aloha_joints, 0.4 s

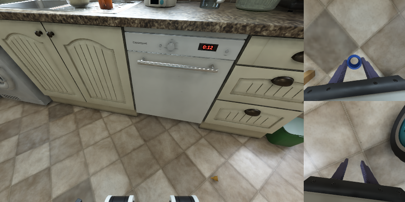R joints -26 6 14 56 -159 33 -28, 61 -353 43, 0 0 -100, 0 100 0, 50. L joints -26 8 11 66 -163 44 -19, 109 356 72, -1 0 -100, 0 -100 0, 56. Torso joints 22. Base. Head 0 46. Camera 150 0 993, 70 0 -72, 0 -100 0
[-0.452, 0.133, 0.195, 1.158, -2.849, 0.762, -0.339, 0.44, -0.460, 0.099, 0.247, 0.983, -2.777, 0.580, -0.489, 0.39, 0.022, 0.000, 0.000, 0.000, -0.001, 0.800]

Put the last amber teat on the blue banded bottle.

[-0.452, 0.133, 0.195, 1.158, -2.849, 0.762, -0.339, 0.31, -0.460, 0.099, 0.247, 0.983, -2.777, 0.581, -0.488, 0.39, 0.022, 0.113, 0.000, -0.002, -0.001, 0.801]
